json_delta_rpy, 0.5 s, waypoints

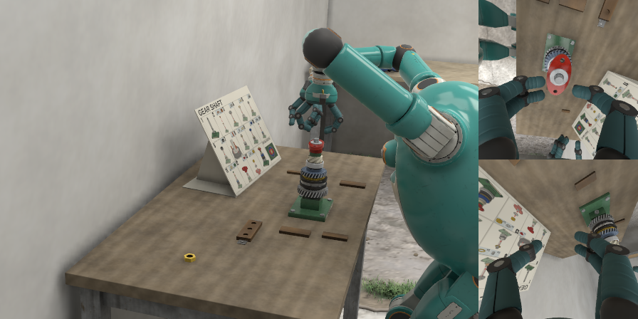R 481 -228 206, 19 57 -80, -88 45 11, 50, tips 0 -34 145, 12 33 146, -12 34 147. L 380 2 245, 2 -1 -100, 98 19 2, 37, tips 0 28 129, 12 -25 130, -12 -27 131. Camera 60 1807 766, 28 -91 -32, -95 -30 3

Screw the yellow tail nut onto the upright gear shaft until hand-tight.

{"right": {"position": {"x": 0.2, "y": 0.0, "z": -0.1}, "thumb": {"thumb_x": 0.0, "thumb_y": -0.2, "thumb_z": 0.0}, "index": {"index_x": 0.0, "index_y": 0.3, "index_z": 0.0}, "middle": {"middle_x": 0.0, "middle_y": 0.2, "middle_z": 0.3}}, "left": {"position": {"x": 0.0, "y": 0.0, "z": 16.0}, "grip": 0.33, "thumb": {"thumb_x": 0.0, "thumb_y": 4.1, "thumb_z": 6.0}, "index": {"index_x": 0.0, "index_y": -5.7, "index_z": 5.4}, "middle": {"middle_x": 0.0, "middle_y": -5.2, "middle_z": 5.0}}}
